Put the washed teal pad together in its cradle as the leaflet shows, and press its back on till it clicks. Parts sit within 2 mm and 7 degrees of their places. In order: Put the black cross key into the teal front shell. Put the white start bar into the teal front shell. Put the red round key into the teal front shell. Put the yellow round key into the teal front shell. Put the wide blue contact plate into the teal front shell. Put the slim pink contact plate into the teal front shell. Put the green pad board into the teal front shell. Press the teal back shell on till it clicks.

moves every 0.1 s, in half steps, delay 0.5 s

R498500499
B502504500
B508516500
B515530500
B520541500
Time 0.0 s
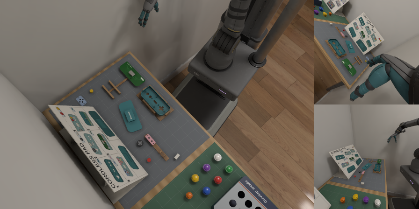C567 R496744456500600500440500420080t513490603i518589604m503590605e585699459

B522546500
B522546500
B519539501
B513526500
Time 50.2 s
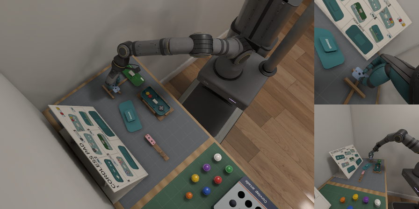C567 R457798399500600500427500431008t513525604i513553605m506537553e545724408

hold
R507500497
R517498492
R545498479497500498500
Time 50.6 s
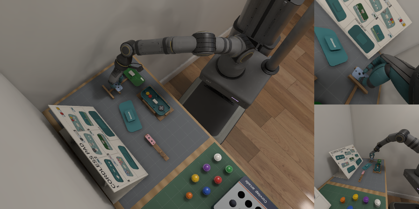C567 R458798400500600500427500431008t513525604i513553605m506537553e548724409

R575498466496502495500
R609498452494502494500
R634498443494502494500
R647500437493502493500
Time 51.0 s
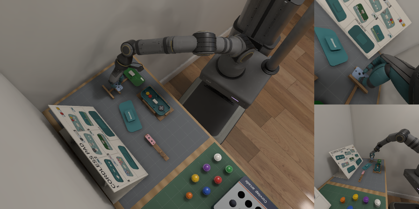C567 R459798399500600500427500431008t513525604i513553605m506537553e548723409

R651500435492502490500
R647502437492500490500
R637504442494500491500
R609512455496500492500
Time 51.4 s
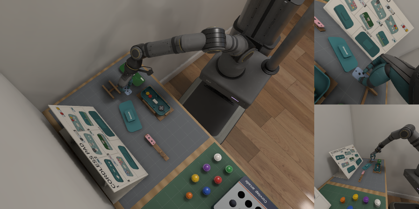C567 R472798393502600497426499432008t513525604i513553605m506537553e555716408

R576520469
R541528482498500496500
R518532491
R505526496
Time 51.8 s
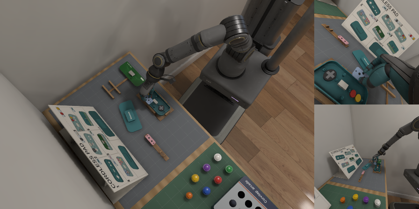C567 R500798381506599492426499433008t513525604i513553605m506537553e575703414

R500518500
hold
R500504500
hold
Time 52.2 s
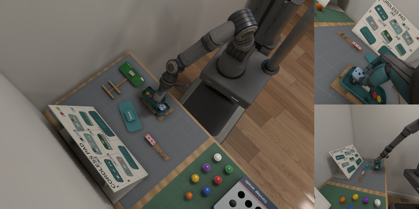C567 R510802377508599490426500433008t513525604i513553605m506537553e578701415

hold
hold
hold
R500504500
